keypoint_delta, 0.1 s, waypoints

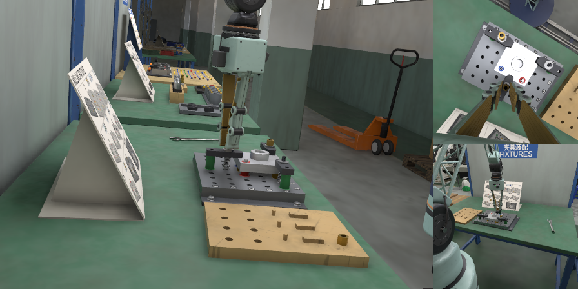R 56 249 1218, 0 100 0, 46 0 -89, 24. Camera 351, 2 22 98, 99 -10 0

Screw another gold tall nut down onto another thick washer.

R500499500490500493509500506
